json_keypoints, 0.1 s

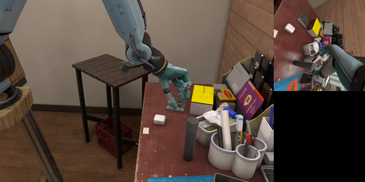R 736 92 222, 42 -30 -86, 49 87 -6, 60, tips 15 9 124, 24 84 126, 6 85 125, -10 41 65, -22 39 59. Camera 654 -585 624, -7 87 -48, 100 8 0
{"arm": {"points": [685.9, 128.1, 324.5, 716.4, 57.5, 224.1, 756.0, 127.1, 219.2], "thumb": [15.2, 9.3, 124.5], "index": [24.0, 84.1, 125.5], "middle": [6.5, 84.9, 125.2], "ring": [-9.8, 40.8, 65.4], "little": [-21.6, 38.8, 59.5]}}

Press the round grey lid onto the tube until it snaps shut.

{"arm": {"points": [672.1, 137.8, 338.7, 702.4, 67.2, 238.2, 742.0, 136.6, 233.2], "thumb": [15.3, 9.3, 124.5], "index": [24.0, 83.9, 125.5], "middle": [6.4, 85.4, 125.2], "ring": [-9.8, 40.8, 64.9], "little": [-21.4, 38.8, 59.5]}}
